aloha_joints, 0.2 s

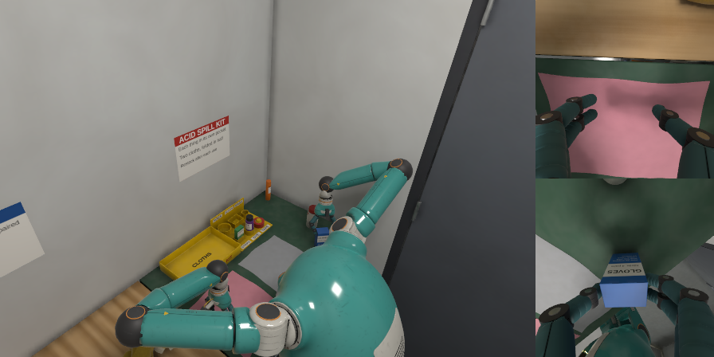R joints 74 133 -74 135 -64 65 -28, 242 -419 101, -13 14 -98, -73 -68 0, 51, tips 0 -34 145, 12 34 147, -12 34 146. L joints 104 70 -85 140 -93 77 92, 323 159 54, -2 1 -100, 100 -2 -2, 76, tips 0 47 145, 12 -46 146, -12 -46 146. Torso joints 419. Base. Camera -213 652 1117, 49 -68 -55, -80 -60 3
[1.811, 1.225, -1.484, 2.445, -1.622, 1.344, 1.600, 0.60, 0.000, 0.047, 0.145, 0.012, -0.046, 0.146, -0.012, -0.046, 0.146, 1.287, 2.326, -1.288, 2.350, -1.108, 1.126, -0.497, 0.40, 0.000, -0.034, 0.145, 0.012, 0.034, 0.147, -0.012, 0.034, 0.146, 0.419, 0.000, 0.000, 0.000]

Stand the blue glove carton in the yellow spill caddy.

[1.811, 1.226, -1.485, 2.446, -1.623, 1.344, 1.600, 0.60, 0.000, 0.047, 0.145, 0.012, -0.045, 0.147, -0.012, -0.045, 0.147, 1.317, 2.368, -1.230, 2.340, -1.042, 1.205, -0.517, 0.29, 0.000, -0.025, 0.144, 0.012, 0.026, 0.146, -0.012, 0.026, 0.146, 0.419, 0.000, 0.000, 0.000]
